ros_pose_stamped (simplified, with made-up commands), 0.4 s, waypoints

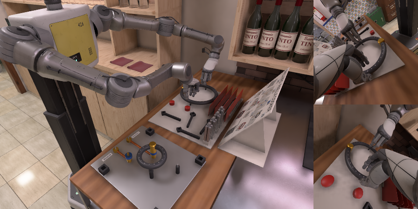R 582 286 70, 0 0 -100, 30 95 0, 32, tips 15 27 134, 25 75 135, 6 75 135, -11 43 71. L 628 492 69, 0 0 -100, 13 99 0, 33, tips 15 -26 134, 25 -75 135, 7 -75 135, -11 -44 72. Base. Camera 820 -632 676, -36 73 -58, 91 41 -5
right_pose: {position: {x: 0.5818, y: 0.2860, z: 0.0701}, orientation: {x: 0.150, y: 0.989, z: -0.001, w: 0.000}}
right_gripper: {position: 0.0323}
right_thumb: {thumb_x: 0.0147, thumb_y: 0.0268, thumb_z: 0.1339}
right_index: {index_x: 0.0254, index_y: 0.0750, index_z: 0.1353}
right_middle: {middle_x: 0.0063, middle_y: 0.0755, middle_z: 0.1351}
right_ring: {ring_x: -0.0105, ring_y: 0.0432, ring_z: 0.0714}
left_pose: {position: {x: 0.6282, y: 0.4915, z: 0.0686}, orientation: {x: -0.065, y: -0.998, z: -0.001, w: 0.001}}
left_gripper: {position: 0.0327}
left_thumb: {thumb_x: 0.0146, thumb_y: -0.0264, thumb_z: 0.1339}
left_index: {index_x: 0.0255, index_y: -0.0753, index_z: 0.1353}
left_middle: {middle_x: 0.0070, middle_y: -0.0752, middle_z: 0.1351}
left_ring: {ring_x: -0.0109, ring_y: -0.0437, ring_z: 0.0716}
base: {forward: 0.0000, left: 0.0000, turn_left: 0.000}

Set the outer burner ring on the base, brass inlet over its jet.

right_pose: {position: {x: 0.5807, y: 0.2828, z: 0.0402}, orientation: {x: 0.150, y: 0.989, z: -0.001, w: 0.000}}
right_gripper: {position: 0.0326}
right_thumb: {thumb_x: 0.0145, thumb_y: 0.0265, thumb_z: 0.1339}
right_index: {index_x: 0.0253, index_y: 0.0754, index_z: 0.1353}
right_ring: {ring_x: -0.0105, ring_y: 0.0432, ring_z: 0.0707}
left_pose: {position: {x: 0.6262, y: 0.4892, z: 0.0387}, orientation: {x: -0.065, y: -0.998, z: -0.001, w: 0.000}}
left_gripper: {position: 0.0329}
left_thumb: {thumb_x: 0.0144, thumb_y: -0.0263, thumb_z: 0.1339}
left_index: {index_x: 0.0255, index_y: -0.0755, index_z: 0.1354}
left_middle: {middle_x: 0.0069, middle_y: -0.0754, middle_z: 0.1351}
left_ring: {ring_x: -0.0113, ring_y: -0.0437, ring_z: 0.0712}
